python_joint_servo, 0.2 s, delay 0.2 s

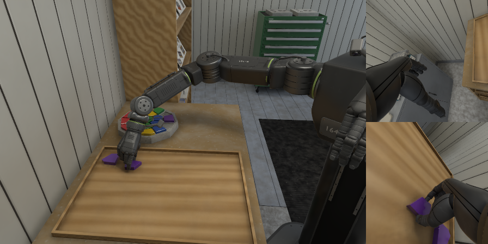R joints 85 75 -103 71 121 -41 -62, 547 -512 23, 11 -15 -98, 78 62 -1, 21, tips 13 15 105, 13 61 105, 5 37 59, -8 34 53, -18 33 48. L joints 154 29 -113 120 106 -71 84, 409 43 340, 0 0 -100, -100 0 0, 81, tips 13 10 103, 18 -89 104, 3 -90 105, -11 -90 102, -24 -88 86. Torso joints 665. Base. Camera 838 131 586, -54 -67 -51, -77 64 -1
right.servo_j([1.486, 1.309, -1.800, 1.243, 2.114, -0.717, -1.080])
right.gripper.move(0.021)
right.move_thumb(0.013, 0.015, 0.105)
right.move_index(0.013, 0.061, 0.105)
right.move_middle(0.005, 0.037, 0.059)
right.move_ring(-0.008, 0.034, 0.053)
right.move_little(-0.018, 0.033, 0.048)
left.servo_j([2.693, 0.507, -1.979, 2.101, 1.857, -1.230, 1.463])
left.gripper.move(0.081)
left.move_thumb(0.013, 0.010, 0.103)
left.move_index(0.018, -0.089, 0.104)
left.move_middle(0.003, -0.090, 0.105)
left.move_ring(-0.011, -0.090, 0.102)
left.move_little(-0.024, -0.088, 0.086)
torso.move(0.665)
base.move(0.000, 0.000, 0.000)

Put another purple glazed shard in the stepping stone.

right.servo_j([1.515, 1.327, -1.794, 1.266, 2.084, -0.739, -1.043])
right.gripper.move(0.006)
right.move_thumb(0.014, 0.031, 0.102)
right.move_index(0.014, 0.046, 0.102)
right.move_middle(0.005, 0.037, 0.056)
right.move_ring(-0.008, 0.034, 0.051)
right.move_little(-0.017, 0.033, 0.046)
left.servo_j([2.694, 0.508, -1.979, 2.101, 1.857, -1.231, 1.464])
